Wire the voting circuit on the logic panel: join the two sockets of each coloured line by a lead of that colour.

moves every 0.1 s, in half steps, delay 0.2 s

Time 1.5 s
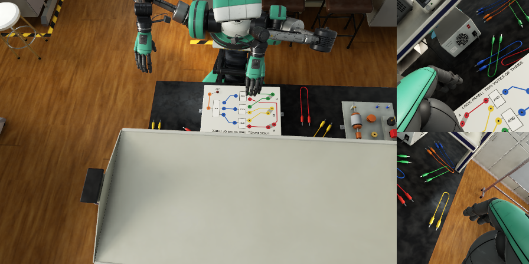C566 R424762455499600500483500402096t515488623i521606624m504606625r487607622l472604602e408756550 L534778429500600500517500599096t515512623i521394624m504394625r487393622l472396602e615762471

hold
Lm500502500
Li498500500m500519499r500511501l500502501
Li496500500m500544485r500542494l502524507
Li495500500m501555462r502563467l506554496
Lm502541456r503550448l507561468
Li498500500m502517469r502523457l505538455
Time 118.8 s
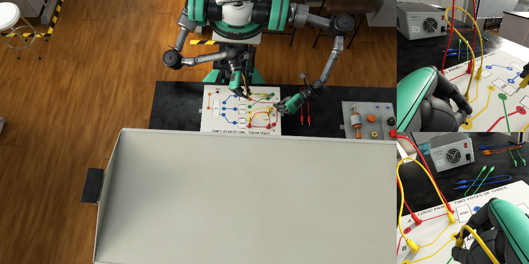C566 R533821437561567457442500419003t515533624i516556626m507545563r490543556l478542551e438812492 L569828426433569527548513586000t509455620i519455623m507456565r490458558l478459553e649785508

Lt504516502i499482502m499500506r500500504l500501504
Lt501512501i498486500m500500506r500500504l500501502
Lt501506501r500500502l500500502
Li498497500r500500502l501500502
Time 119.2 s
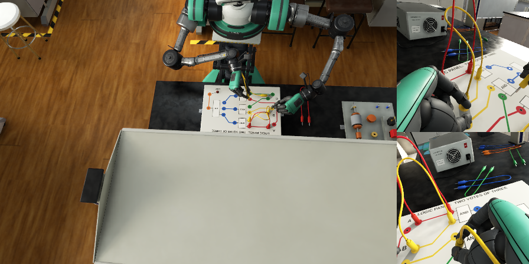C566 R533821437561567457442500419003t515533624i516556626m507545563r490543556l478542551e438812492 L569828426433569527548513586003t513467623i518441627m506456571r490459562l478460556e649785508

hold
Lt501500500i499501500r500501501
R500488500 L506494499t501499500r500501501l500501501
R500476500 L515486497i499501499
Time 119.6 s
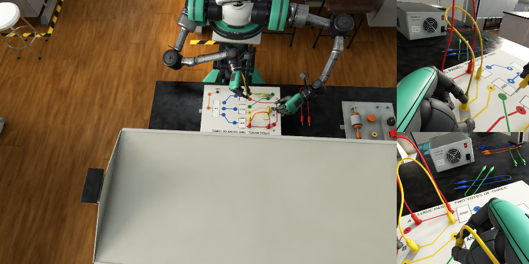C566 R533821437561567457442500419003t515533624i516556626m507545563r490543556l478542551e438812492 L569828426433569527548513586014t513473624i516433626m507456574r490459565l479460559e649785508

R504464501500498503500 L525478491
R510456497501494508500 L530474488501500498500t501500501
R521452493499490517500 L528468484506498492500
R529450489500486526500e534448463 L521462483513494487500t501503500i500497500
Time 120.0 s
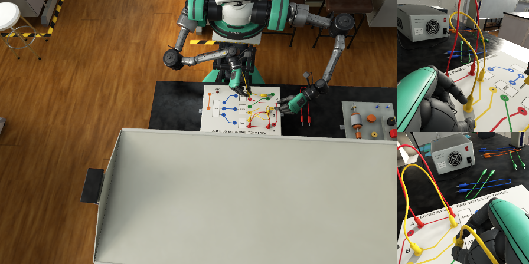C566 R533816437560568458443500418002t515533624i516556626m507545563r490543556l478542551e439811491 L573825425433569527548513587012t514472624i515434625m507456574r490460566l478461559e649784508

R534446489502482530500e541438461 L514456483516490482500t500504500i499495500
R539442490501480531500e544436463 L511454483519490479500i500496500
R540432488502480532500e553432465 L510454480521488476500
R540418485504482534500e558412469 L510454480521488476500
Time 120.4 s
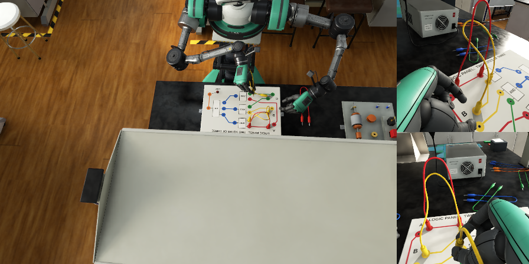C566 R539805435551578464453491412003t515533624i516556626m507545563r490543556l478542551e446801484 L577818422439573530544500590017t515475624i515431625m507456574r490460566l478461559e649784507

R535406482505486532500e553380478 L510452480520488475500
R532398482508490529500e547356492 L510452480520488475500
R525392481510494523500t502512496i502487495e546360506 L509454482521488476500
R519392482511498519500t502514496i502486495e549374518 L508454483521488476500
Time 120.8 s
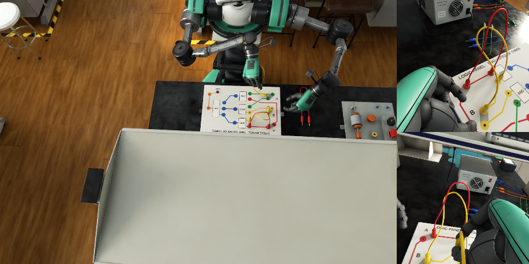C566 R547788432535590472467484407003t515533624i516556626m507545563r490543556l478542551e457782477 L580808417449578536534480592018t515476624i515430625m507456574r490460566l478461559e645785499

R518390481510502516500t502515495i503485494e554378532 L504452495519484476500e479494468
R516392482510502516500e562382544 L497452513515480478500
R511390486509502515500t502516495i502484494e562394554 L488456541509478482500
R505388491507500513500t501514496i500486495e561406561 L478458567504474488500
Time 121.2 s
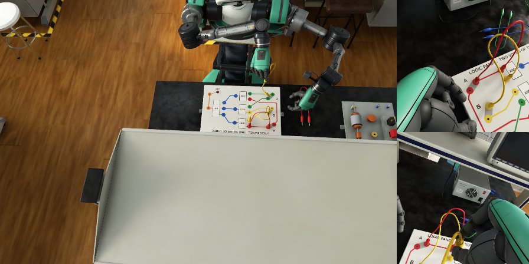C566 R550766428522596481469488406002t515533624i518555626m507545563r490543556l478542551e468754481 L582799415457580542518462591019t515476625i515430625m507456574r490460566l478461559e640784489

R479400507499492504500t502512497i501488496e506424553 L468468579499470492500
R452418528491482495500t502510497i502489496e435454530 L457476578493470492500
R422446538487478487500t502513496i502488495 L438488563491470493500
R405472540485476483500t501511497i501489496 L424496542486472492500
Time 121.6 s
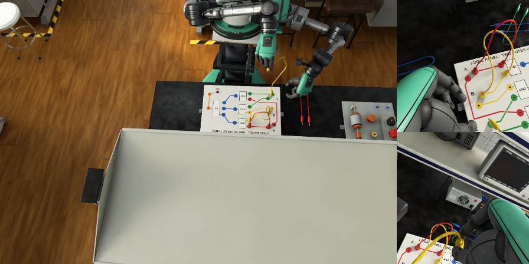C566 R549745428516597484474488404002t514533624i517555626m507545563r490543556l478542551e478735492 L578791428456583534496461592019t515476624i515430625m507456574r490460566l478461559e643781493

R396490522489478489500t502513496i502488495 L416508523485472490500
R393496500497484498500t502515496i502486495 L411514509486474489500
R398502471505492507500t502514496i502487495 L410518501484474488500
R406506451512498514500t502512496i502489496e465516506 L408522497483474489500
